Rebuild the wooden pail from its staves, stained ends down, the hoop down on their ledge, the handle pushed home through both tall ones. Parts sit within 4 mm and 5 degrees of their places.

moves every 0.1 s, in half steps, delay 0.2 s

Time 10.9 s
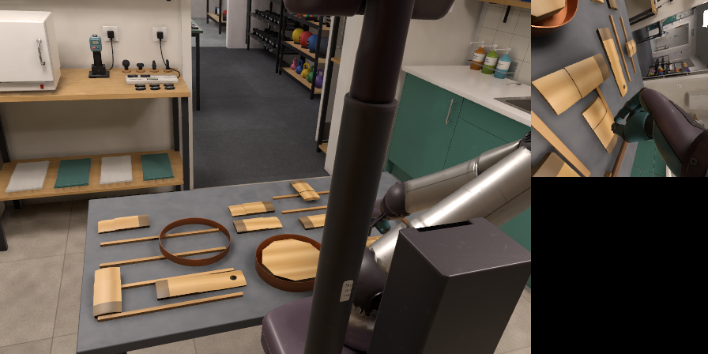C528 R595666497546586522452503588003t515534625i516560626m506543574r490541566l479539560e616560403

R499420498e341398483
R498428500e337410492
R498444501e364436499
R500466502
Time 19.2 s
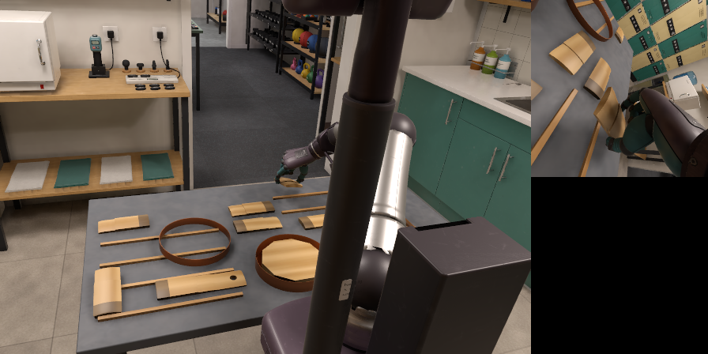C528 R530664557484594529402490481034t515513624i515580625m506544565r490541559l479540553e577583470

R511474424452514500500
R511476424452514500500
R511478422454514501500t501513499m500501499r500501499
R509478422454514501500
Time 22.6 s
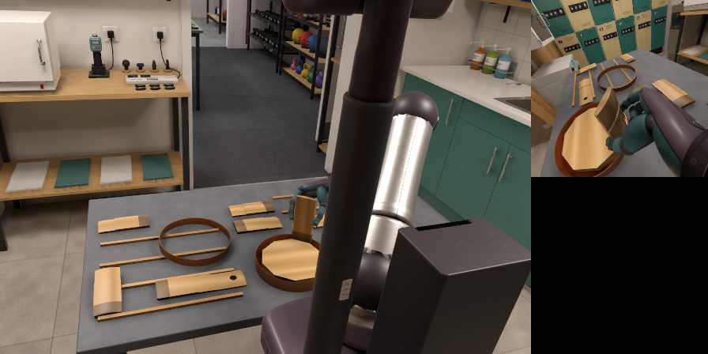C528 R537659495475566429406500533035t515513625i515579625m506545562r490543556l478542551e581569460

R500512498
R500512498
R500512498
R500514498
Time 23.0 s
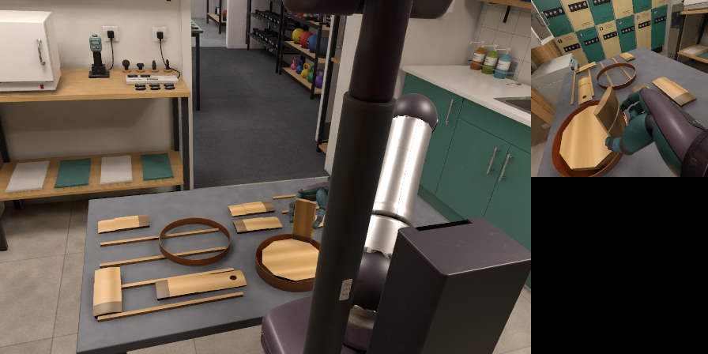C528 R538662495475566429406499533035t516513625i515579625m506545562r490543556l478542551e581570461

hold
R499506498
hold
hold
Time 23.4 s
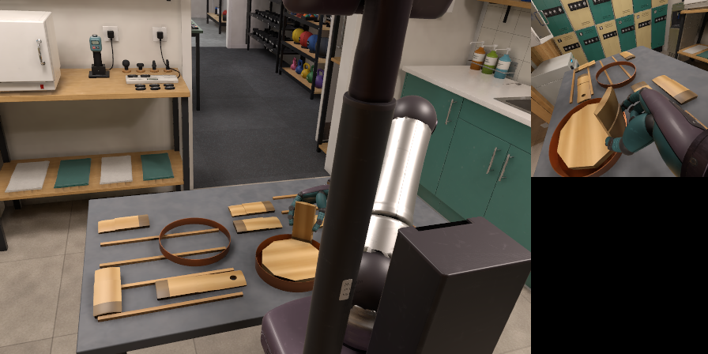C528 R538664495475566429406499533035t516513625i515579625m506545562r490543556l478542551e581571461

hold
Rt500511499i500490499
Rt500505500i500496500
Rt500499500i500501500
Rt500497500i500503500
Rt500495500i500504500
Rt499490500i500510500m500499504r500500503l500499501
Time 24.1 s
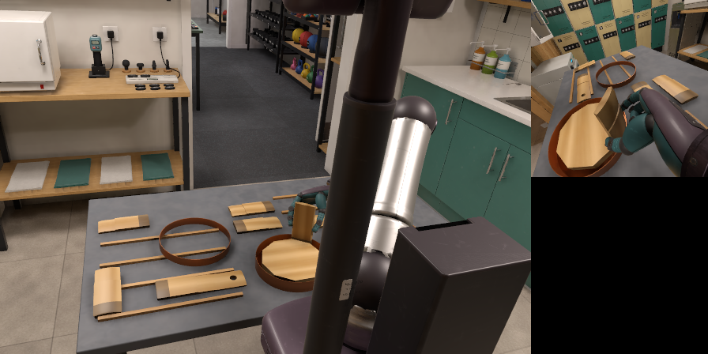C528 R537664495475566429406499533037t516511625i515581625m506545562r490543556l478542551e581572461

Rt499492500m500498507r500499504l501498505
Rt499496500m500499508r500498507l500499504
Rm500499507l500499503
Rm500500505r499501503l500500502
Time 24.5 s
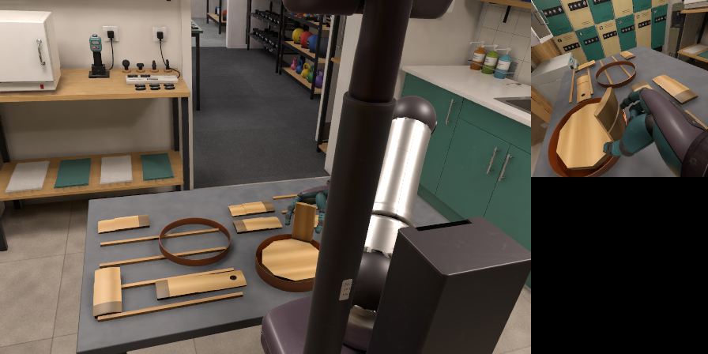C528 R537664495475566429406499533050t515502625i515591625m506544569r490541560l479540555e581572461

Rr500500502
Rr500500502l500500502
Rm500500501
Rr500499501l500500502
Rr500499501
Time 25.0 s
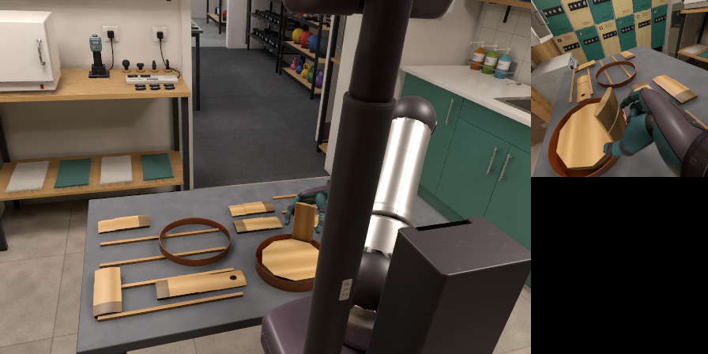C528 R537664495475566429406499533049t515503625i515591625m506543574r490540565l478540558e581572461

R504494507500502498500l501500501
R512480528500504498500
R523472547501512496500l501499501
R531472555503524495500
R540480555506536493500
R543488552508544492500
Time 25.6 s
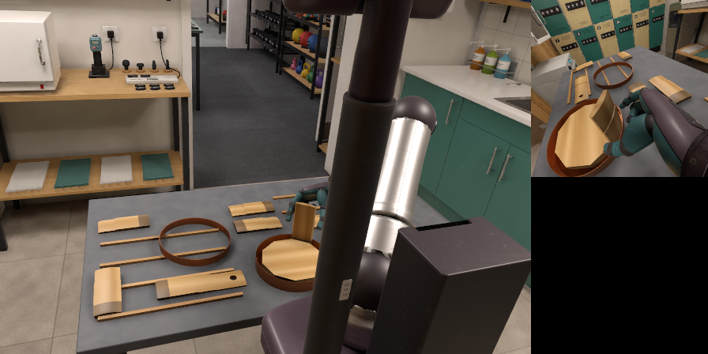C528 R539661500473567430407501537049t515503625i515591625m506543574r490540566l479539560e582572461

R545496551510546492500
R545502549509548490500
R546504547509548490500
R548506547509548490500
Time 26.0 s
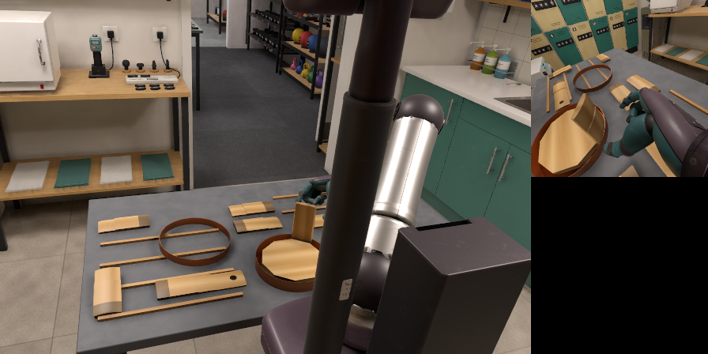C528 R546660510461571441418503558049t515503625i515591625m506543574r490540566l479539560e585569458

R548508545511548490500
R548510545511548490500
R546514545509548490500e502486484
R545518542509548490500
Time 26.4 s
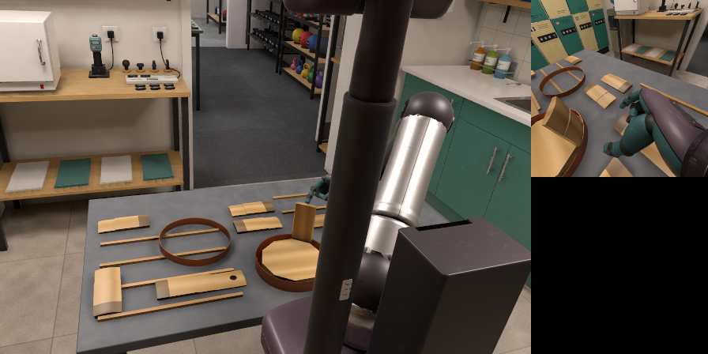C528 R553661518451576457437503578049t515503625i515591625m506543574r490540566l479539560e587566454

R538522538509544490500
R530532526508538492500
R519534515506528493500
hold
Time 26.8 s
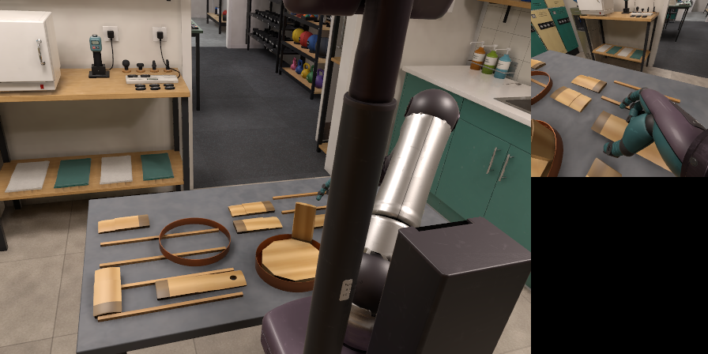C528 R560665526446580474460502591049t515503625i515591625m506543574r490540566l479539560e588565452

R504512501
R500502500500504498500
R500500498
hold
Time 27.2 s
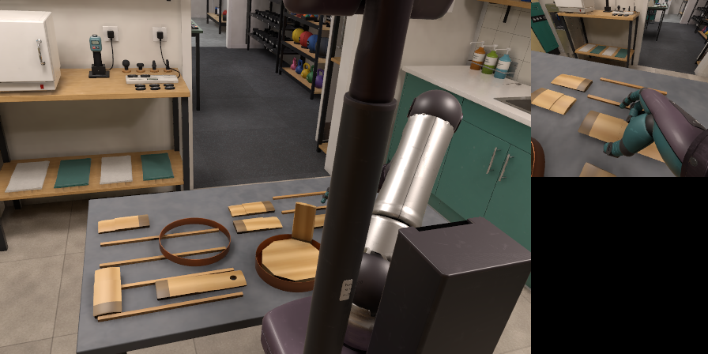C528 R562669528446582481468502595049t515503625i515591625m506543574r490540566l479539560e588565452

R500500498
R500516500502500500500
R498538500
R498552500
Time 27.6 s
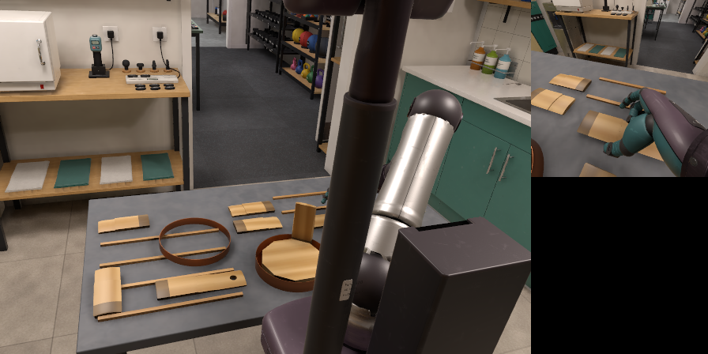C528 R562669528446582481469502595049t515503625i515591625m506543574r490540566l479539560e589565452

R498552500t500502500i500496500
R499538498t500503500i500495500
R499524498i500495500
Rt500503500i500495500
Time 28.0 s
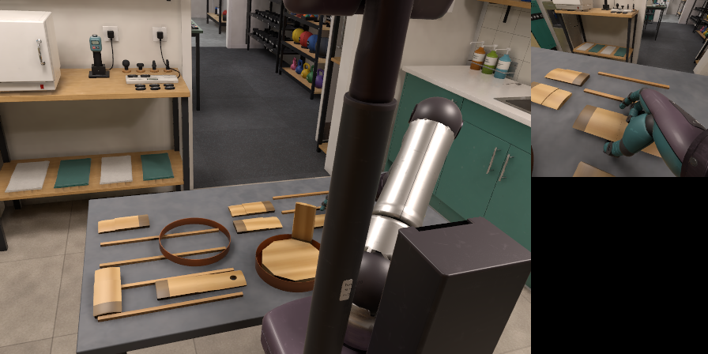C528 R562678528446582481469501595046t515504625i515588625m506543574r490540566l479539560e591570455

R499504498t500503500i500495500
Rt500503500i500495500
R500500498500498500500t500503500i500495500
Rt500503500i500495500
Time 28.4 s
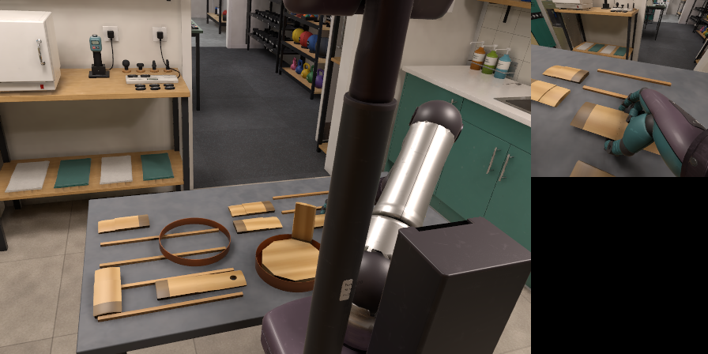C528 R562679528446582482469501595041t515507625i515582625m506543574r490540566l479539560e592571456

Rt500503500i500495500
Rt499500500i500498500
Rt500505500i501494500m500500498r500501499l500500499
R499500498t500510499i501489499m500500497r500500497l500500497
Rt500512499i501488498m500500497l501500497
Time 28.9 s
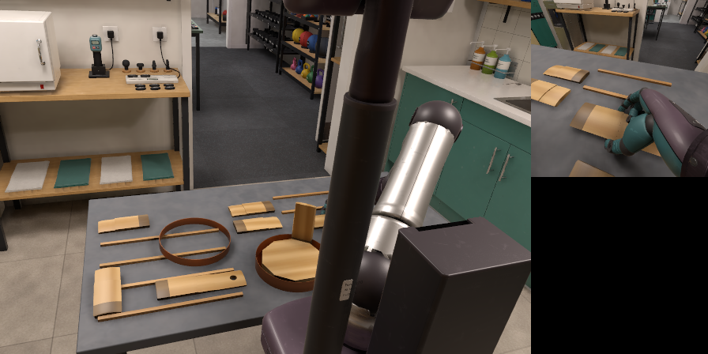C528 R562679528446582481468501595039t515508625i515580625m506543574r490540566l479539560e592571456

R497488497t500513499i500487498m500500497r500500497
R491462496500498494500t500513499i500487498m500500497r500500497l501501497
R477432494500496485500m500500497r500500497
R451412490499490473500m500500497r500500497l500500498
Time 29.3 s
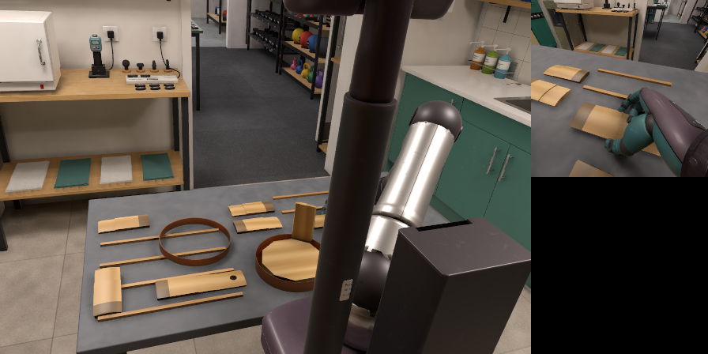C528 R562679528446582481468501595036t515509624i515578625m506543570r490540563l479539557e591570455

R425406485497486462500m500500497r500500497l500500498
R406410480497484456500
R396416478497484454500m500500497r500501498l500501498
R392422477497482454500
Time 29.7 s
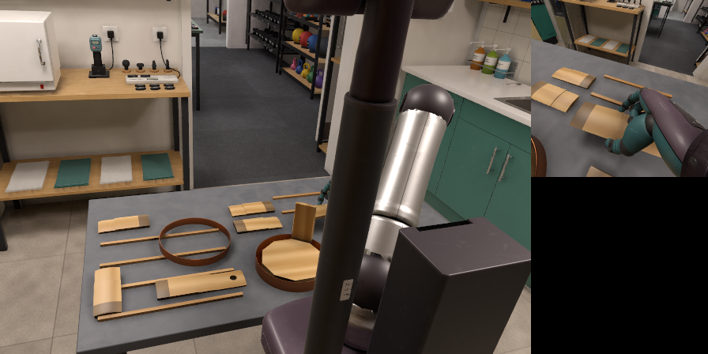C528 R554666527460589477464507593036t515509624i514578625m506544567r491540559l479540554e576557449

R389424476497482454500
R389428474498482452500m500501498r499501499l500501499
R388430470498482452500
R390434462498482452500
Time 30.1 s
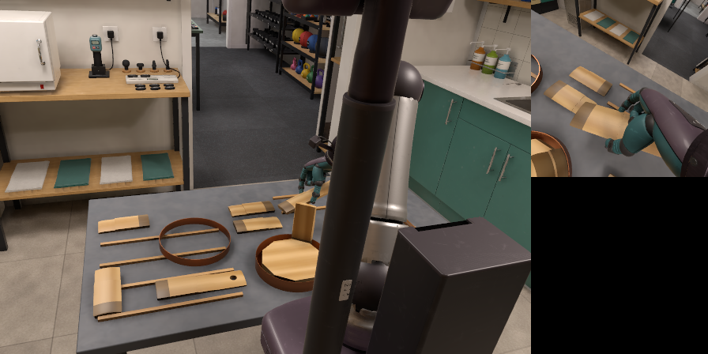C528 R537654523487595473458519589036t515509624i514578625m506544564r491541558l479540552e556548440

R394440453501484455500m500501500r500501499l500501499
R404448441509486457500
R415456429518486461500
R428466416527486466500
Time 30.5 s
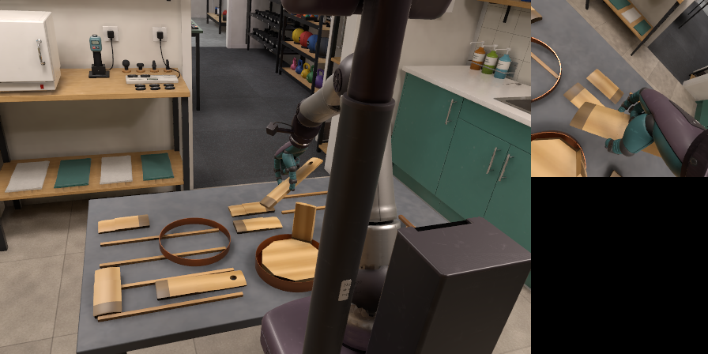C528 R521643517515595473457531584037t515510624i514578625m506545563r490542556l478542551e542544430

R444476405533486469500
R460488399536486470500
R473498394538486471500
R484506391538484471500
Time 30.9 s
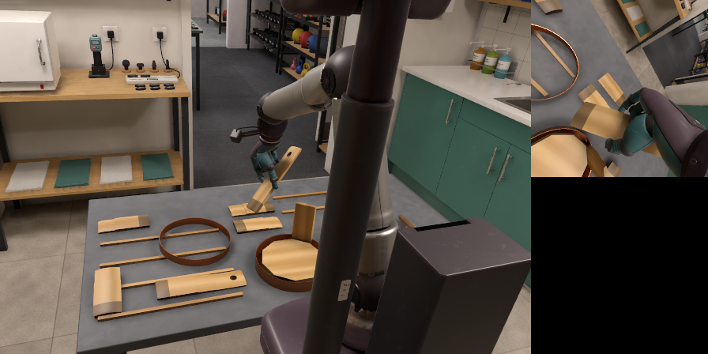C528 R510638504536593489456527586037t515510624i514578625m506545563r490542556l478542551e539540414

R493514391538484471500
R499518390538484472500
R503522391538486472500
R507524392538486472500
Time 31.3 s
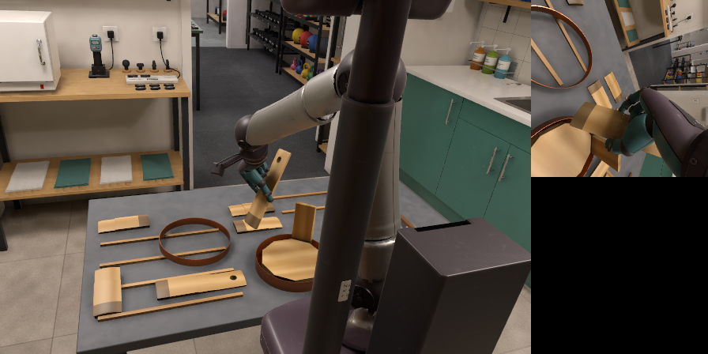C528 R507639487551585512452517586037t515510624i514578625m506545563r490542556l478542551e543537402

R508526395538486471500
R510530397538486471500
R511536408535486474500
R513542433527490482500e429514488
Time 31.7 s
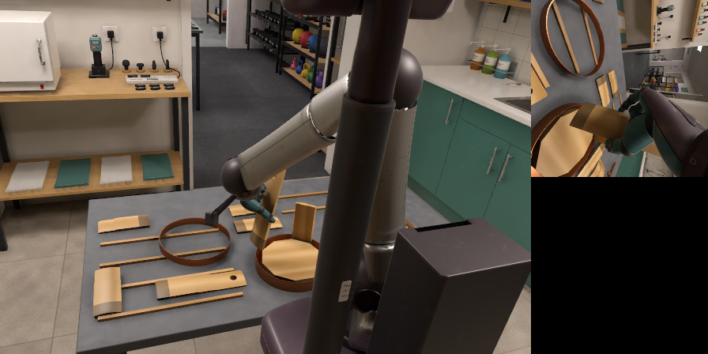C528 R508643470562571533447506585037t515510624i514578625m506545563r490542556l478542551e543537399

R514538462517494488500
R511526482
hold
hold
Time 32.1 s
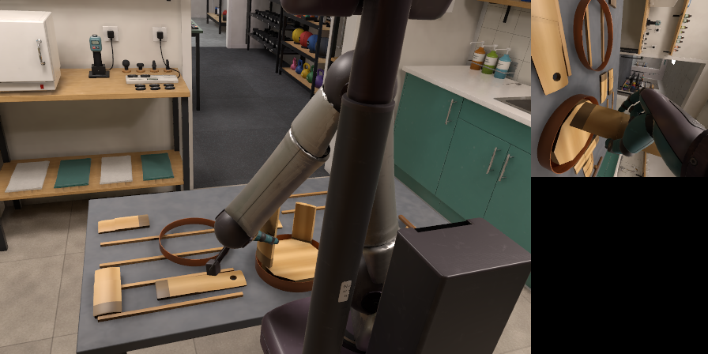C528 R510649460567558547443499582037t515510624i514578625m506545563r490542556l478542551e533539397

hold
R502500500
hold
R501502502500496500500
R503506503500494498500
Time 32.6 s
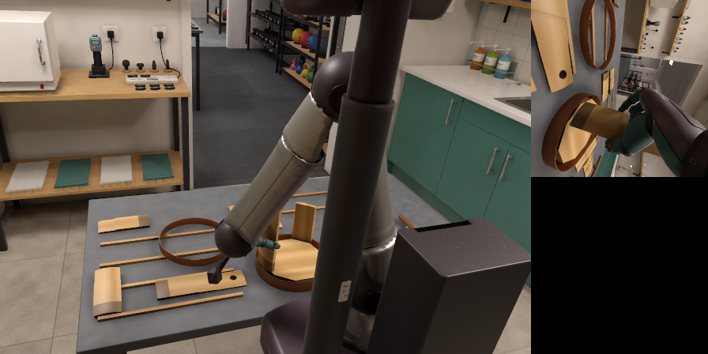C528 R511650460567557547443499582037t515510624i514578625m506545563r490542556l478542551e532539397

R503510503
R504512501
R502512500
R502514500
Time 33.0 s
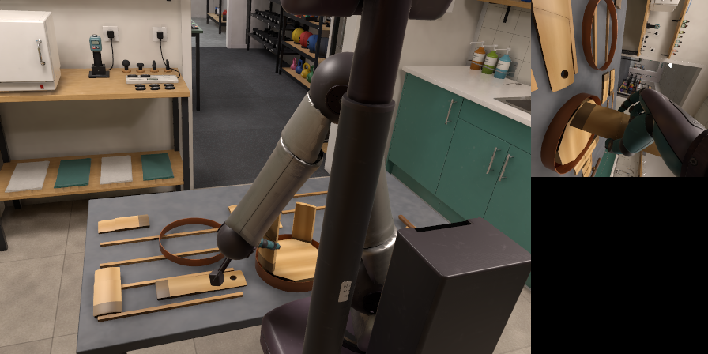C528 R511651460566556549441500581037t515510624i514578625m506545563r490542556l478542551e530540397

R502514500
R502514500
R502514499
R502514499
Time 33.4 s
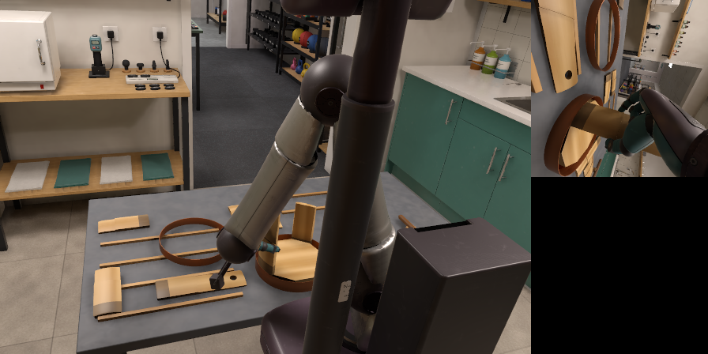C528 R511653460566556549441500580037t515510624i514578625m506545563r490542556l478542551e527541397

R502514499
R502514500t499513499i502487499r500501500
R502514500
R502514500
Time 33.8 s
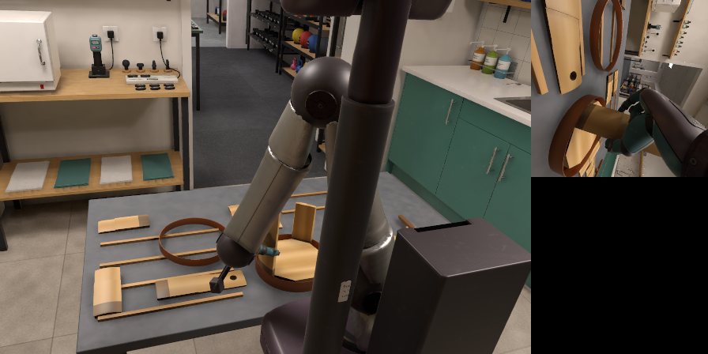C528 R511656460566556549441500580037t515510624i515578625m506545563r490542556l478542551e524542398

R500514498
R502514499
R502512499
R502508500
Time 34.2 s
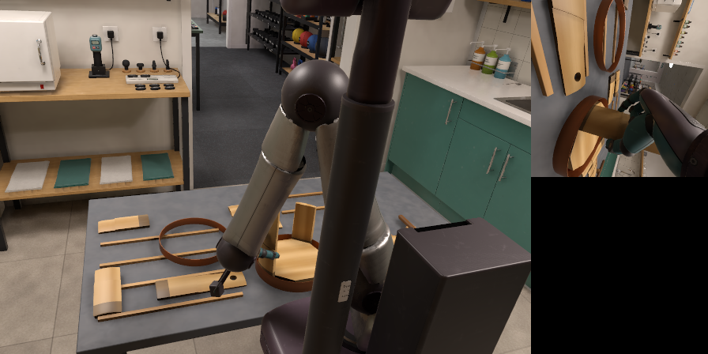C528 R511658460566556549441500580037t514510624i515578625m506545563r490543556l478542551e521543398

hold
Rt502513499
hold
hold
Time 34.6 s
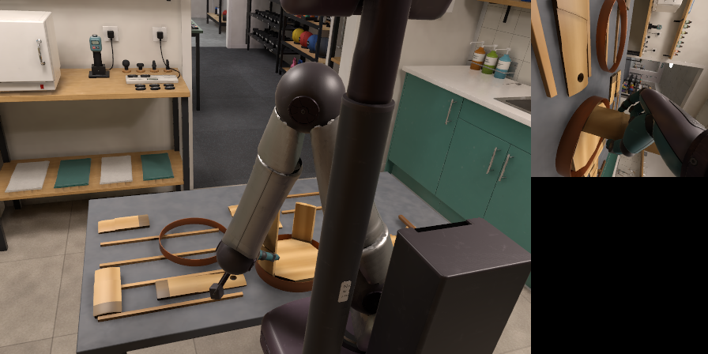C528 R511659460566556549441500581037t513510624i515578625m506545563r490543556l478542551e519544398

hold
R500502502
R499504504t503513499
hold
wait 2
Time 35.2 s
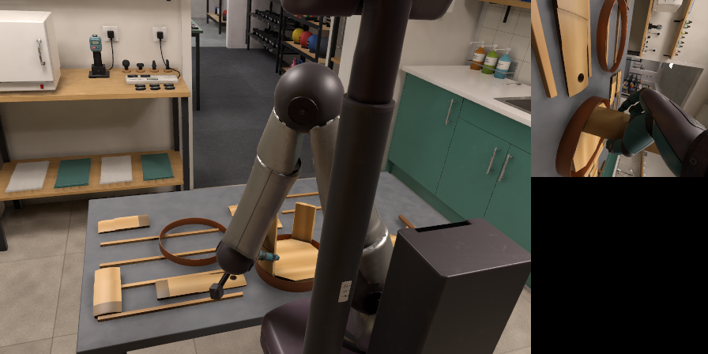C528 R511660461566556549441500581036t513509624i515577625m506545563r490543556l478542551e519544398

R502500500t505513499i501490498
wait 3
Rt503510500i501492499
Rt501504500i500497500
Rt500499500i500501500
Rt500497500i500503500
Rt500495500i500505500
Rt501491500i500513500m500499505r500498504l500499501
Rm500499506r500499504l501498505
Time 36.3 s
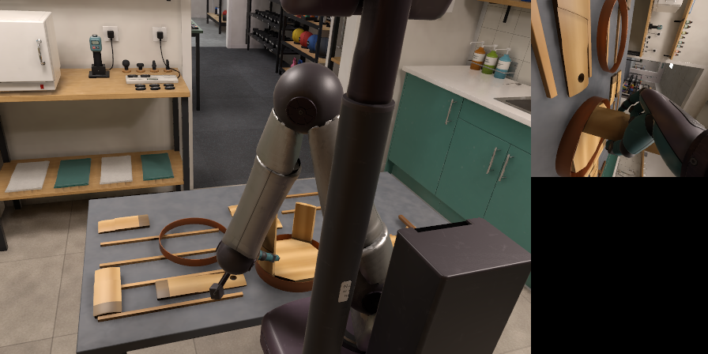C528 R511660461566556549441500580040t514507624i515579625m506545563r490543556l478542551e519544398

Rt501496500m500500506r500497504l500498504
Rt500502500m500500506r500499505l501498506
Rt500504500m500499505r500499505
Rm500499504r500501503l501500504
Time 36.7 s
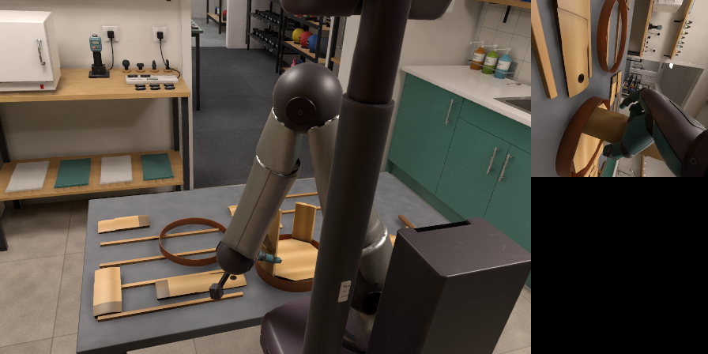C528 R511660461566556549441500580054t515499624i515591625m506545569r490540561l478540555e519544398

Rr500500502l500500502
Rr500500502
hold
hold
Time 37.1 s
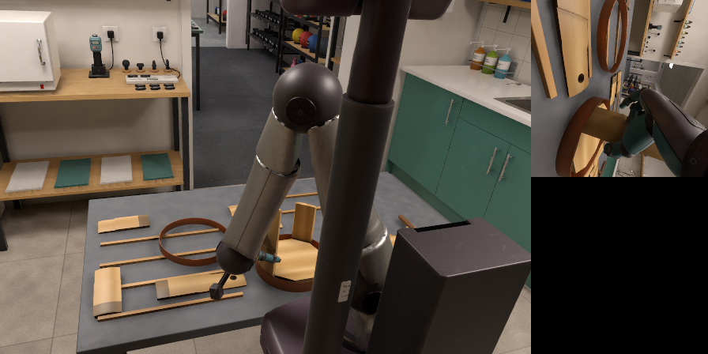C528 R511660461566556549441500580049t515503624i515591625m506543574r490540565l479539559e519544398

hold
hold
R504500499
hold
hold
R504500501
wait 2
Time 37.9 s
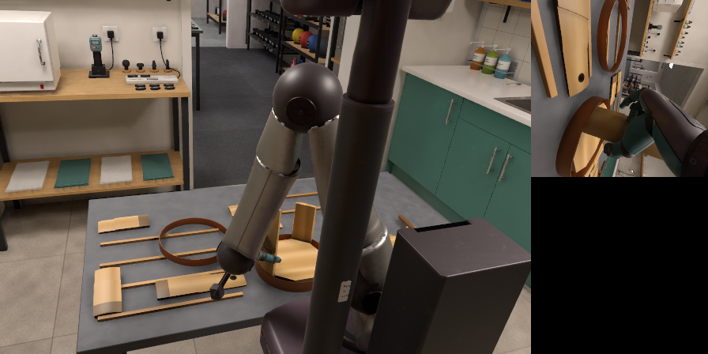C528 R511660461566556549441500580049t515503624i515591625m506543574r490540566l479539559e519544398

hold
R479486486498496501500
R453474474493494502500
R432470468482486506500
R425476469471480509500
R424484475464476513500
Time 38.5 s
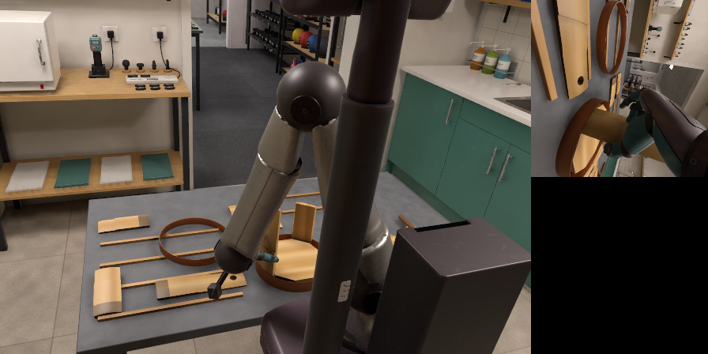C528 R507658459565558549439501579049t515503624i515591625m506543574r490540566l479539559e523542398

R423490478459474514500
R422494480459472514500
R422496480459472514500
R422498482459472514500
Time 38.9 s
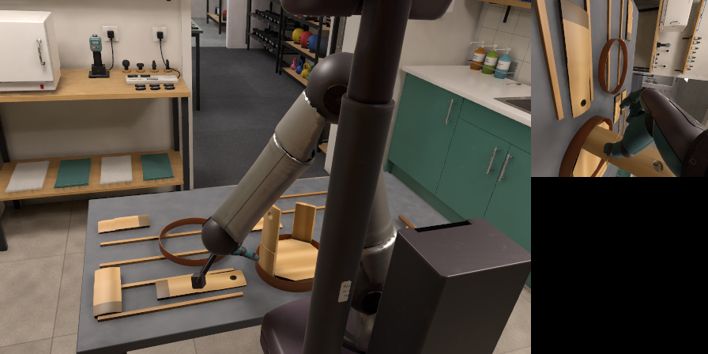C528 R493656454555571544429512569049t515503624i515591625m506543574r490540566l479539559e533539399

R421498484459472514500
R421498486459472514500
R421500486461472517500
R421502486461472517500
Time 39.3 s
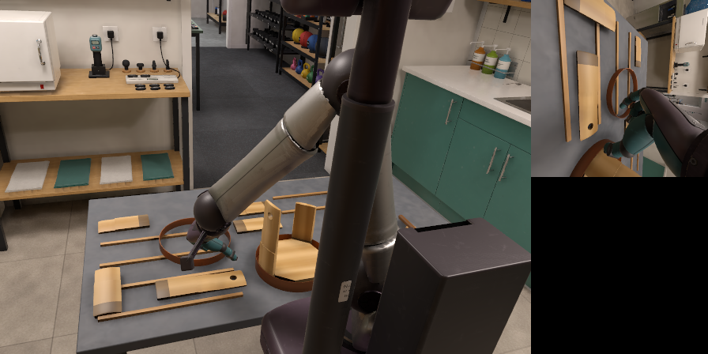C528 R480657451543584533418521553049t515503624i515591625m506543574r490540566l479539559e536539401

R421502486461472517500
R422502489459472514500
R422504489459472514500
R420506488459472514500
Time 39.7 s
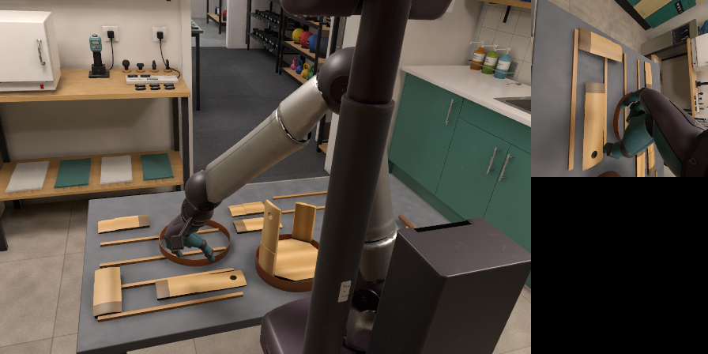C528 R466658448532593519409524534049t515503624i515591625m506543574r490540566l479539559e534540409

R421506486459472516500
R421506486457472516500
R421506486457472516500
R421506486457472516500
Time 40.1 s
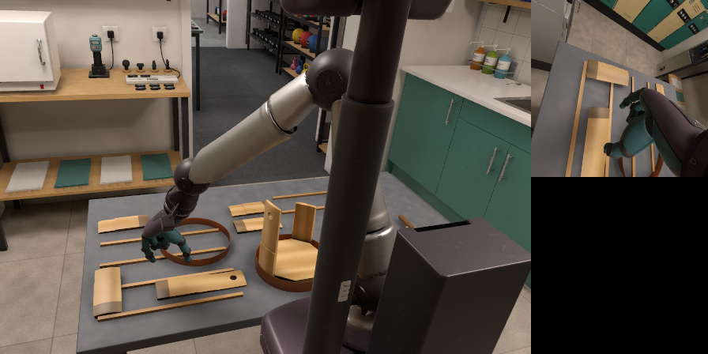C528 R452659445523597502404522514049t515503624i515591625m506543574r490540566l479539559e531545426

R421508486457472516500
R423510487457472514500
R423512487457472514500
R423516487459472514500
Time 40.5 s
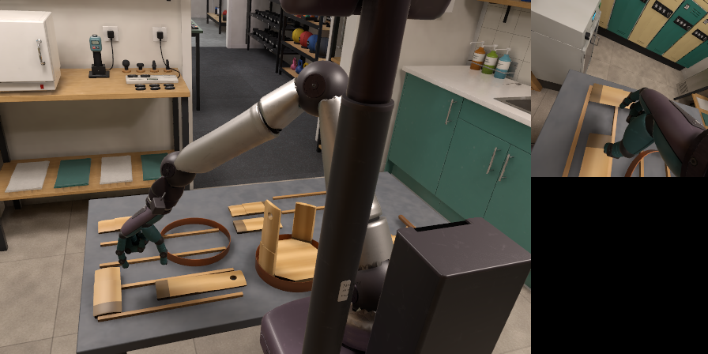C528 R440660443517597484401516497049t515503624i515591625m506543574r490540566l479539559e529554441

R425520487459472514500
R440528491466478514500
R456534493473482510500
R477528494484490506500
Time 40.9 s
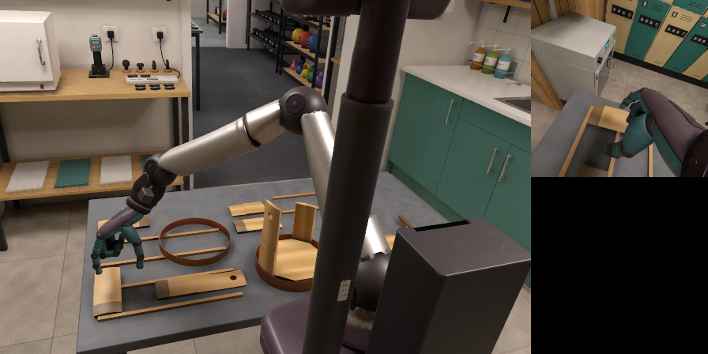C528 R425663440514591462403504476049t515503624i515591625m506543574r490540566l479539559e521576461

hold
hold
hold
hold
